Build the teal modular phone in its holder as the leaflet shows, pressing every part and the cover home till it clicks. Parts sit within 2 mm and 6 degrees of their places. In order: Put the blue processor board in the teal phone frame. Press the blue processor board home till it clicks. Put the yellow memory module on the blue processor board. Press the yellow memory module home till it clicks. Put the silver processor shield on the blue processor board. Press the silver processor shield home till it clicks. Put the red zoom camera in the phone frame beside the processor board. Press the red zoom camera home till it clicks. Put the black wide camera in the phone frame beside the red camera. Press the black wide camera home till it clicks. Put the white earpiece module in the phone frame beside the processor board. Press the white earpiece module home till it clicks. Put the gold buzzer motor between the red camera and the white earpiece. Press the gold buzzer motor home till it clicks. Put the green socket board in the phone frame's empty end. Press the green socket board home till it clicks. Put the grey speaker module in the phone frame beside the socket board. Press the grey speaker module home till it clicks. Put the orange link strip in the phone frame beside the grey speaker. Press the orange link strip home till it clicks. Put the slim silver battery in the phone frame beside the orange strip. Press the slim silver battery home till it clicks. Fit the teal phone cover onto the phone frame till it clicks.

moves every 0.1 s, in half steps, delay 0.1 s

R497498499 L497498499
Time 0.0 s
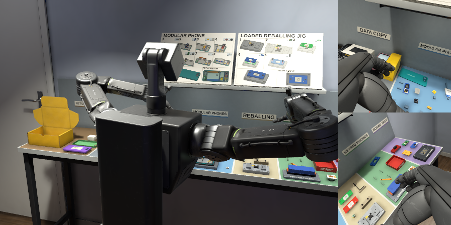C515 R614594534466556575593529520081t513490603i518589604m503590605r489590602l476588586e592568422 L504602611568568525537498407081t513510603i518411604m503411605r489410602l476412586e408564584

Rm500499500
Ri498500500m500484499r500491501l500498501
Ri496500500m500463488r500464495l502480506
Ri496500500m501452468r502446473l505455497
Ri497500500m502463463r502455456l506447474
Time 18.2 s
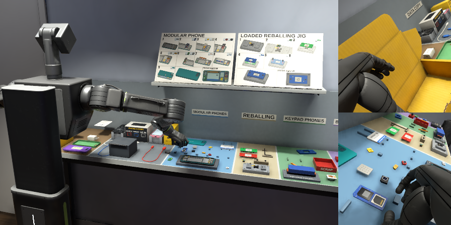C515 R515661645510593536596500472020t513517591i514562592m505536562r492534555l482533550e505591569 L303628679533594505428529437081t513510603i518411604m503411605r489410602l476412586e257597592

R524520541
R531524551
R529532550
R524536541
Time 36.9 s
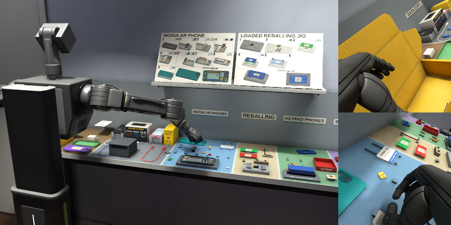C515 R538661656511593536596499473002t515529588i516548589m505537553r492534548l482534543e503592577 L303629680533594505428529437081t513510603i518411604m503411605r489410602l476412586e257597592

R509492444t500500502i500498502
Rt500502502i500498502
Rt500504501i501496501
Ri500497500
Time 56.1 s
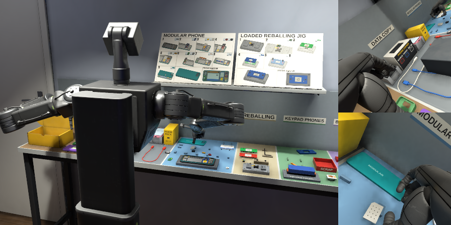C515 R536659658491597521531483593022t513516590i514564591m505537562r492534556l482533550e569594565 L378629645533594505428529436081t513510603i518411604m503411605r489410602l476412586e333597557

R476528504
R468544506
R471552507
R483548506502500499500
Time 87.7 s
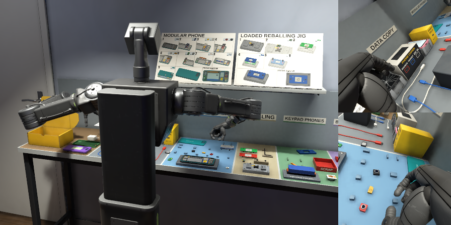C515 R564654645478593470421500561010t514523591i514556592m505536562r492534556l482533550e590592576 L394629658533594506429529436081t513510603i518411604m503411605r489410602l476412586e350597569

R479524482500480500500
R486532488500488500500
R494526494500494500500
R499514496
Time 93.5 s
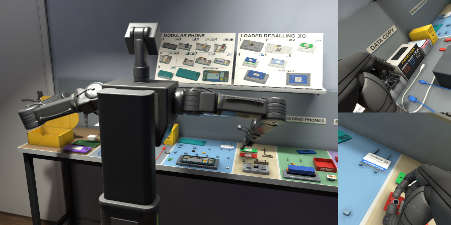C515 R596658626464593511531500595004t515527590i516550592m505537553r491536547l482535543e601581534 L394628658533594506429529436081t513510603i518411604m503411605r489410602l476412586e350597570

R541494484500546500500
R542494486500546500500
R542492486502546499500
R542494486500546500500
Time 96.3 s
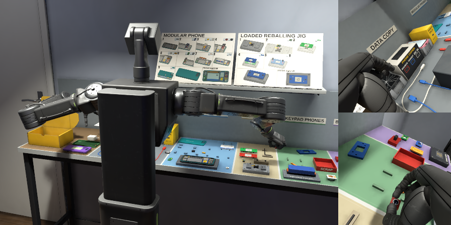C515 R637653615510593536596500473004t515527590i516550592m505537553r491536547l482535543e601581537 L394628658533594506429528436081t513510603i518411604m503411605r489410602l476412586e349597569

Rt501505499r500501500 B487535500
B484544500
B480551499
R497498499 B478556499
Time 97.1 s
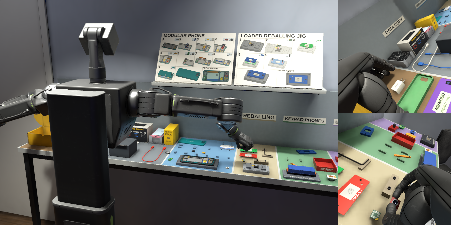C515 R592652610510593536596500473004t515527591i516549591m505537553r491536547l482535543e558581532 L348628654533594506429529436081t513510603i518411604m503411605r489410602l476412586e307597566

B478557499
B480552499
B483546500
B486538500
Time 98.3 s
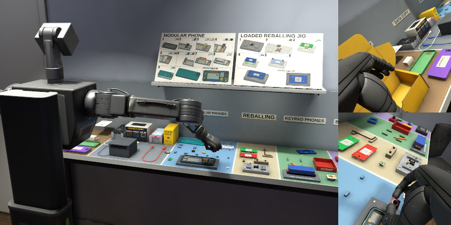C515 R555653607510593536596500473004t515527591i516550591m505537553r491536547l482535543e518581529 L312628651533594506429529436081t513510603i518411604m503411605r489410602l476412586e267597563

hold
hold
hold
R499508498
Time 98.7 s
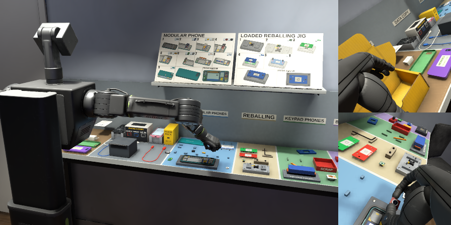C515 R555652607510593536596500473004t515527591i516550591m505537553r491536547l482535543e518581529 L311628651533594506429529436081t513510603i518411604m503411605r489410602l476412586e267597563

R495518497
R493532498
R493540498
R496542499
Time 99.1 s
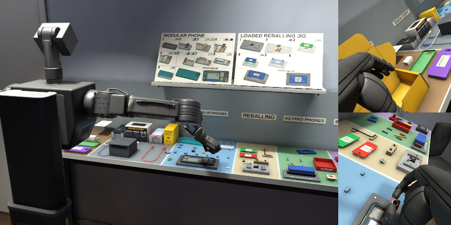C515 R554656607510593536596500473004t515527591i516550591m505537553r491536547l482535543e518582530 L311628651533594506429529436081t513510603i518411604m503411605r489410602l476412586e267597563

R497538499
R499526498
hold
hold
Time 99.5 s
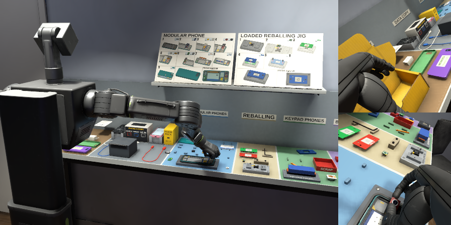C515 R554662607510593536596500473004t515527591i516550591m505537553r491536547l482535543e517584532 L311628651533594506429529436081t513510603i518411604m503411605r489410602l476412586e267597563

hold
R497506497
R494512496500502500500t500506497i500495498
R494516496
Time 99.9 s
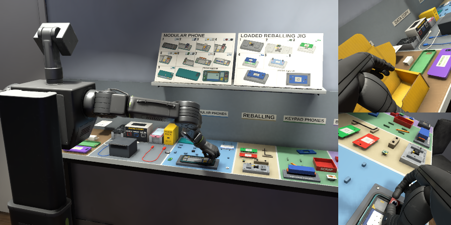C515 R553663607510593536596500473005t515526591i516549591m505537553r491536547l482535543e517584533 L311628651533594506429529436081t513510603i518411604m503411605r489410602l476412586e267597563

R497514497
hold
R499504498
hold
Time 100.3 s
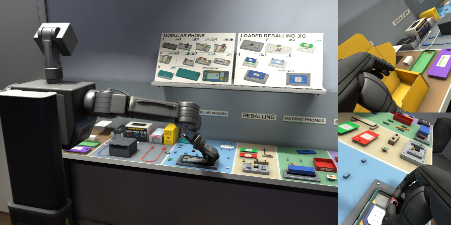C515 R553666606511593536596500472004t515527591i515549592m505537553r491536547l482535543e517585534 L311628651533594506429529436081t513510603i518411604m503411605r489410602l476412586e267597563

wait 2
Rt500503499i500497499
Rt500499500i500499500
Ri500501500
Rt500498500i500502500
Rt500497500i500503500
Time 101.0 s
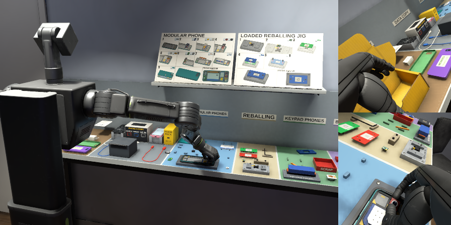C515 R553666606511593536596500472005t515526591i515549592m505537553r491536547l482535543e517586534 L311628651533594506429529436081t513510603i518411604m503411605r489410602l476412586e267597563

Rt500498500i500503500
hold
hold
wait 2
R499492498t500495500i499507500m500499503r500499502l500500501
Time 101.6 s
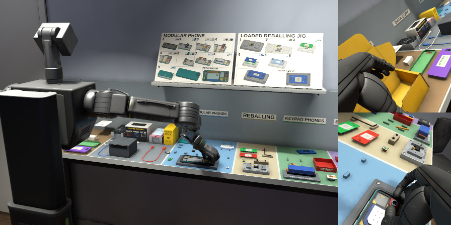C515 R553666606511593536596500472009t515524591i515553592m505537553r491536547l482535543e517586534 L311628651533594506429529436081t513510603i518411604m503411605r489410602l476412586e267597563

R499484498t498490501i498512500m500499506r500498503l501498503
R499478498t497486501i498516500m500499507r500498506l500498504
R499478498t498484505i498516505r500500504l500499502
R494480500501498504500m500500504r500500503l500500501
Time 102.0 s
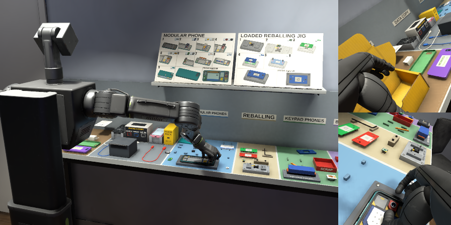C515 R553664606511593536596500472022t514515592i514563592m505536558r491534550l482533546e517585533 L311628651533594506429529436081t513510603i518411604m503411605r489410602l476412586e267597563

R484484503502498506500r500500502l501500501
R476490504503496510500m500500502
R470494504504496511500r500500502
R470496504504496511500l500500501
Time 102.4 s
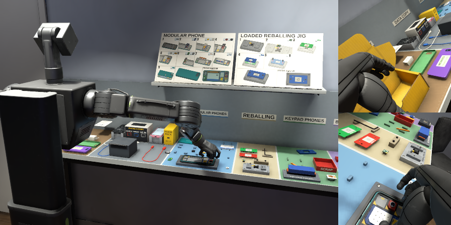C515 R551661607507593537596503473039t513504596i512574597m505536561r491534554l482533547e518584531 L311628651533594506429529436081t513510603i518411604m503411605r489410602l476412586e267597563

R474498504503496510500r500500501l500500501
R480502502502496508500l500500501
R484506501502496506500l500500501
R490504501501498504500l500500502
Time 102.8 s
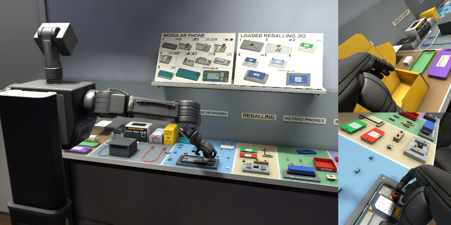C515 R546661608501592539597509476039t513504596i512574597m505536562r491534555l482533548e518583530 L311628651533594506429529436081t513510603i518411604m503411605r489410602l476412586e267597563

R496502499
hold
hold
R499504498
R499510498
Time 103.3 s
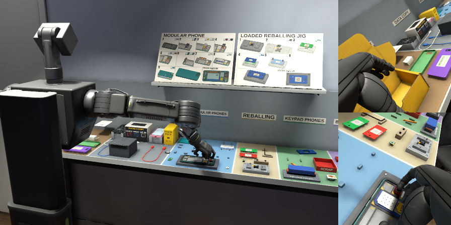C515 R544662608499592539597511477039t513504596i512574597m505536562r491534555l482533550e518583530 L311628651533594506429529436081t513510603i518411604m503411605r489410602l476412586e267597563

R498514501
R498514501
R498516501i500501501
R498518501
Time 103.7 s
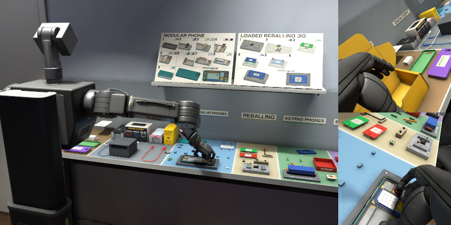C515 R544663608499592539597511476039t513504596i513575596m505536562r491534555l482533550e518584531 L311628651533594506429529436081t513510603i518411604m503411605r489410602l476412586e267597563

Ri500500502
hold
hold
R501496502t500505495i499493496
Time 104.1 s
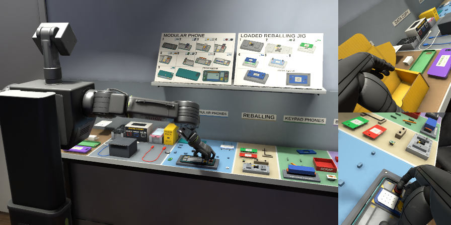C515 R544663608501592539597509476039t513504596i513575596m505536562r491534555l482533550e517584531 L311629651533594506429529436081t513510603i518411604m503411605r489410602l476412586e267597563

R500478506t501512495i500488496
R493460523501498502500t501512495i501487496
R485450543499496496500t501511498i501490499
R473460572499496490500t500504499e498502558
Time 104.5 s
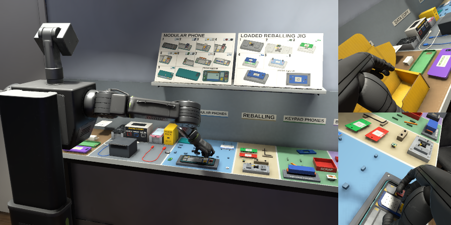C515 R544659611500592539597510477023t514515591i514563592m505536562r491534555l482533550e518584531 L312628651533594506429529436081t513510603i518411604m503411605r489410602l476412586e267597563

R465478593498494486500i500495500e492512585
R463492607498492486500e485518597
R463502607499490490500t500501500e479522597
R468506597500492494500t501503500e475520592
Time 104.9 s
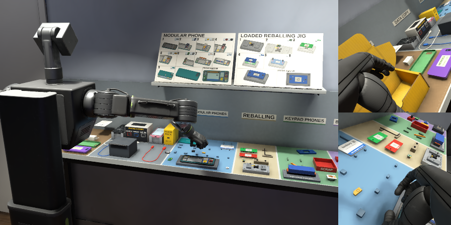C515 R538656628505593537598502481017t513518591i514557592m505536562r491534555l482533550e516585544 L311629651533594506429529436081t513510603i518411604m503411605r489410602l476412586e267597563

R472510583501492496500t500502500
R479520559t500502499i500497498l501500499
R485528538t500502500i500500499l501500500
R494522519500498500500i500501500
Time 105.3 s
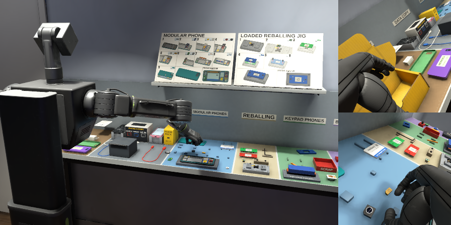C515 R534658642506593537599500485013t514520590i514556591m505536562r491534555l482533550e512589558 L311628651533594506429529436081t513510603i518411604m503411605r489410602l476412586e267597562

hold
hold
hold
R503512510
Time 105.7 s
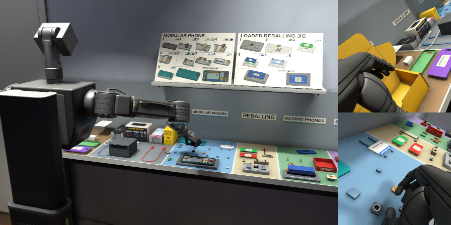C515 R533660644505593537599500486013t514521591i514558592m505536562r491534555l482533550e510590561 L311628651533594506429529436081t513510603i518411604m503411605r489410602l476412586e267597562

R505526522
R505540530
R505544528
R504542518
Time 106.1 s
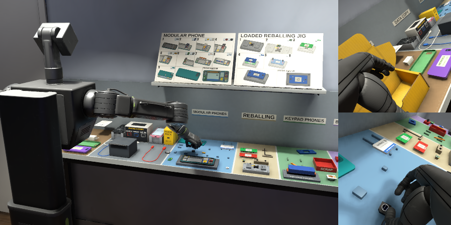C515 R534665648505593537599500486013t514521591i514558592m505536562r491534555l482533550e508593565 L311629651533594506429529436081t513510603i518411604m503411605r489410602l476412586e267597562

R500534506
R500520500
hold
hold
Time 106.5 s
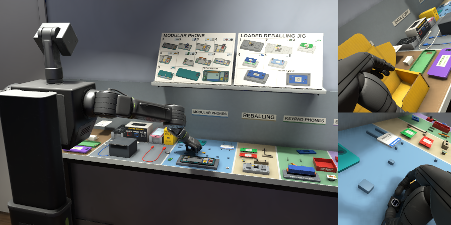C515 R534671649505593537599500486013t514521591i514558592m505536562r491534555l482533550e505597568 L311628651533594506429529436081t513510603i518411604m503411605r489410602l476412586e267597562

R499498498500498500500
hold
hold
Rt500502500i500497500
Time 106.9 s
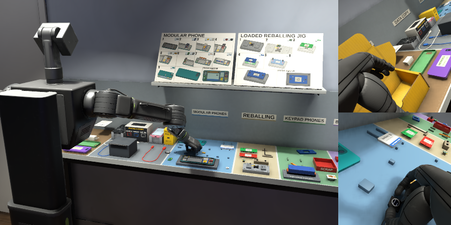C515 R534671649505593537599500487013t514521591i514558592m505536562r491534555l482533550e505597568 L311629651533594506429529436081t513510603i518411604m503411605r489410602l476412586e267597562

Rt501505500i501495500
hold
R501500497i501495500
Ri500495500
Rt500498499i500499499
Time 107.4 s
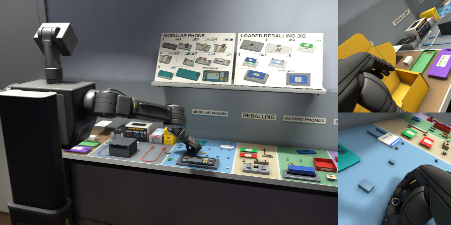C515 R534671649505593537599500487007t515525591i515553592m505536562r491534555l482533550e505597568 L311629651533594506429529436081t513510603i518411604m503411605r489410602l476412586e267597562

Rt500501498i500497498m500500499r500500499l500500499
Rt500502498m500500497r500500497l500500498
Rt500505499i500496499
Ri501496499m500500497l500500498
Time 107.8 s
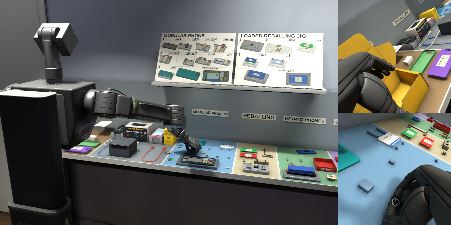C515 R534671649505593537599500487007t515525590i515552591m505536561r491534554l482533549e505597568 L311629651533594506429529436081t513510603i518411604m503411605r489410602l476412586e267597562

Rt500505498i501495498m500500497r500500498l500500498
Rt500506498i501494498r500500498
Rm500500497r500500498l501501498
hold
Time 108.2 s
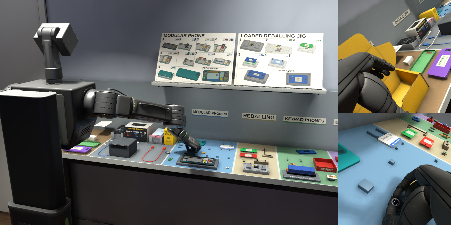C515 R534671649505593537599500487007t515525590i515552592m505536557r492534551l482533547e505597568 L311629651533594506429529436081t513510603i518411604m503411605r489410602l476412586e267597562

R502498499m500500497r500500498l501501498
R501488497
R503474495
R508460485502502499500i501494497m500501499r500501498l500500498e518474484
R514452472501504497500
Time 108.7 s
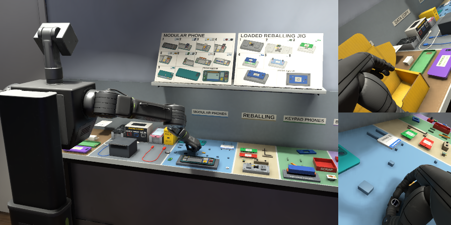C515 R534669649505593537599500487006t514525591i515551592m506536554r492534549l483534545e506596568 L311629651533594506429529436081t513510603i518411604m503411605r489410602l476412586e267597562

R524458450499506496500
R536468429499508496500
R547478411499510496500
R552484401499512498500
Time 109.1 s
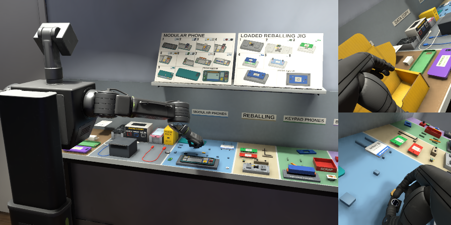C515 R538662642508593537599498483007t514525591i515551592m505537553r492535548l482534543e511591560 L311629651533594506429529436081t513510603i518411604m503411605r489410602l476412586e267597562

R553488399500512500500
R554490400501510502500
R548496409501508504500
R543500419501508504500
